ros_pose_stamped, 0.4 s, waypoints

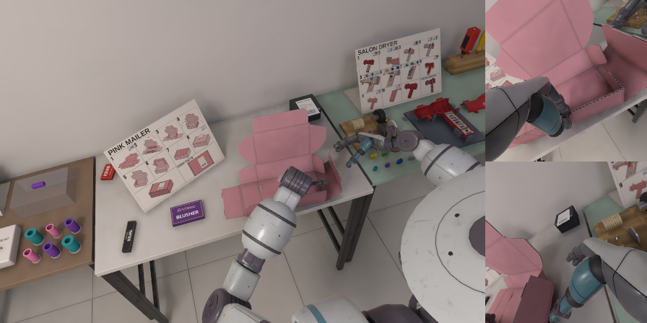R 745 -258 936, 1 89 -46, 95 -16 -28, 114, tips 21 -9 153, 30 125 155, 6 125 154. L 639 22 913, -13 2 -99, -99 4 13, 0, tips 21 -47 153, 30 -63 155, 6 -66 153. Base. Camera -27 309 2029, 63 -12 -77, -31 -94 -11
right_pose: {position: {x: 0.7455, y: -0.2580, z: 0.9356}, orientation: {x: -0.698, y: -0.495, z: -0.304, w: 0.419}}
right_gripper: {position: 0.1140}
right_thumb: {thumb_x: 0.0210, thumb_y: -0.0091, thumb_z: 0.1532}
right_index: {index_x: 0.0303, index_y: 0.1253, index_z: 0.1546}
right_middle: {middle_x: 0.0058, middle_y: 0.1253, middle_z: 0.1545}
left_pose: {position: {x: 0.6391, y: 0.0215, z: 0.9130}, orientation: {x: 0.690, y: -0.721, z: -0.053, w: 0.038}}
left_gripper: {position: 0.0000}
left_thumb: {thumb_x: 0.0206, thumb_y: -0.0468, thumb_z: 0.1529}
left_index: {index_x: 0.0302, index_y: -0.0627, index_z: 0.1545}
left_middle: {middle_x: 0.0055, middle_y: -0.0662, middle_z: 0.1527}
base: {forward: 0.0000, left: 0.0000, turn_left: 0.000}

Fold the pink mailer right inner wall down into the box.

right_pose: {position: {x: 0.7524, y: -0.2322, z: 0.9304}, orientation: {x: -0.683, y: -0.497, z: -0.289, w: 0.451}}
right_thumb: {thumb_x: 0.0210, thumb_y: -0.0092, thumb_z: 0.1534}
right_index: {index_x: 0.0302, index_y: 0.1252, index_z: 0.1546}
left_pose: {position: {x: 0.6385, y: 0.0215, z: 0.9016}, orientation: {x: 0.690, y: -0.721, z: -0.056, w: 0.039}}
left_gripper: {position: 0.0002}
left_thumb: {thumb_x: 0.0256, thumb_y: -0.0783, thumb_z: 0.1393}
left_index: {index_x: 0.0285, index_y: -0.0413, index_z: 0.1446}
left_middle: {middle_x: 0.0062, middle_y: -0.0589, middle_z: 0.1496}
base: {forward: 0.0001, left: -0.0001, turn_left: 0.000}
